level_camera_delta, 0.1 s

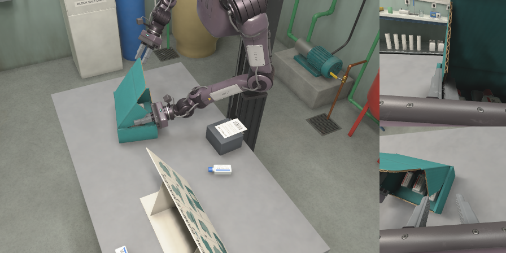R -189 908 1341, -44 75 -50, -60 17 78, 45. L -185 1015 1050, -95 15 -26, -27 -4 96, 2. Base. Camera 1118, 2 70 71, 100 -3 0

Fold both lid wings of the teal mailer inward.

R485466500525471507509 L500500498500500501498 B500500500
